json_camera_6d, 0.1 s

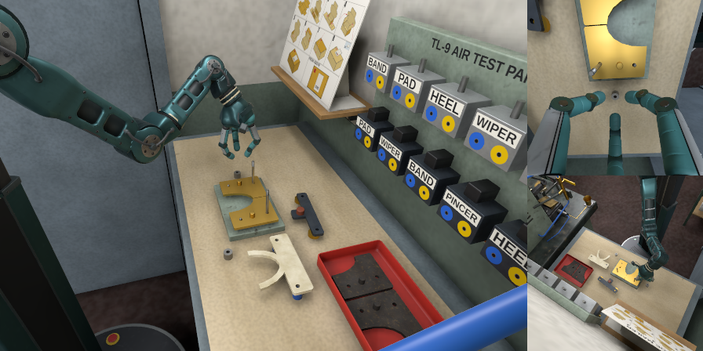R -73 -72 1012, 0 82 58, -96 -16 22, 35, tips 0 -26 152, 23 13 153, -22 13 152. Base. Camera 655, 1 -82 -57
{"arm": {"position": [-0.073, -0.072, 1.012], "rotation": [-0.276, 0.553, -0.786, -0.961, -0.163, 0.223], "gripper": 0.035, "thumb": [0.000, -0.026, 0.152], "index": [0.023, 0.013, 0.153], "middle": [-0.022, 0.013, 0.152]}, "base": [0.000, 0.000, 0.000]}

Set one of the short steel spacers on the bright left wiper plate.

{"arm": {"position": [-0.080, -0.070, 1.049], "rotation": [-0.306, 0.548, -0.778, -0.952, -0.180, 0.247], "gripper": 0.035, "thumb": [0.000, -0.026, 0.152], "index": [0.023, 0.013, 0.152], "middle": [-0.023, 0.013, 0.152]}, "base": [0.000, 0.000, 0.000]}
